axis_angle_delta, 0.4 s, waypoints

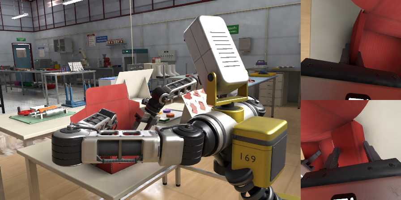R 474 -1 79, 42 31 -85, -2 -94 -35, 65. L 479 226 23, 41 -1 -91, -2 -100 0, 9. Base. Camera -320 743 432, 68 -71 -18, -73 -68 -3

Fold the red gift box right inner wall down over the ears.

right position: 0.1 0.6 -2.1; rotation: -1.00 0.02 0.00 18.8
left position: -0.1 0.0 -0.4; rotation: 0.57 -0.09 -0.82 0.2; gripper: 0.7
base: 0.0 0.0 0.0
